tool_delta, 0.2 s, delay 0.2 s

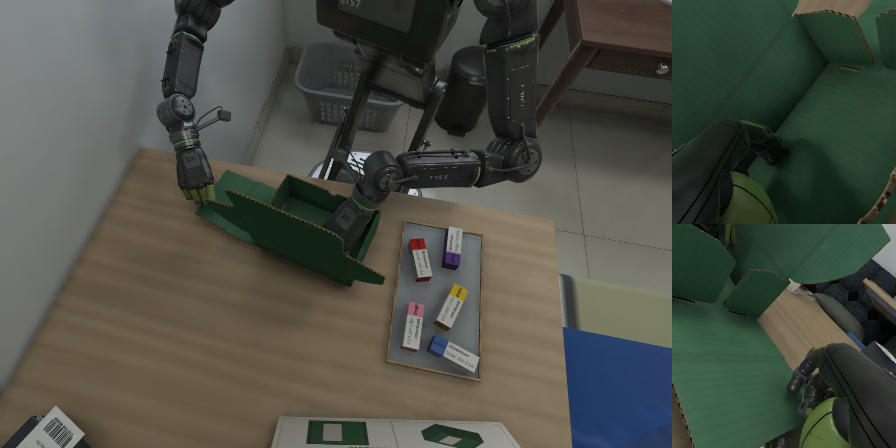R -283 791 467, 11 94 -32, 32 -34 -88, 23, tips 13 20 106, 17 71 107, 6 43 71, -10 40 63, -21 39 57. L 13 782 356, -1 100 -1, 73 1 69, 76, tips 14 1 124, 24 -90 125, 6 -90 125, -10 -40 64, -21 -40 57. Base. Camera 798, 2 89 46, 100 -2 0

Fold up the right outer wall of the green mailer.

R505501507499501500503t505499500i500504501m500500503r500500503l500500503 L500505516499500500497t501496501i500500500m501500501r500500501l500500500 B500500500
